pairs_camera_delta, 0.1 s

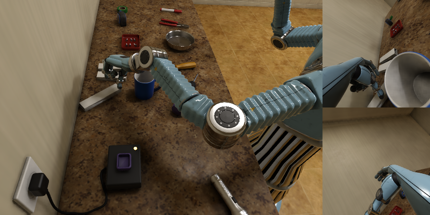R 250 -489 824, -72 59 -36, -67 -72 16, 108, tips 16 23 126, 25 155 127, 7 155 127, -11 156 122, -28 156 103. L -179 -106 854, -33 77 55, 66 60 -45, 57, tips 16 -53 128, 26 -126 128, 7 -126 127, -9 -63 71, -20 -60 62. Camera 655, 8 -65 -75

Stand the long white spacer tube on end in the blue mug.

R: position x=+0 y=+0 z=+0 | L: position x=-2 y=+3 z=+2 grip=-1 thumb thumb_x=+0 thumb_y=+0 thumb_z=+1 index index_x=+0 index_y=+1 index_z=+0 middle middle_x=+0 middle_y=+0 middle_z=+0 ring ring_x=+0 ring_y=+0 ring_z=+0 little little_x=+1 little_y=+0 little_z=-1
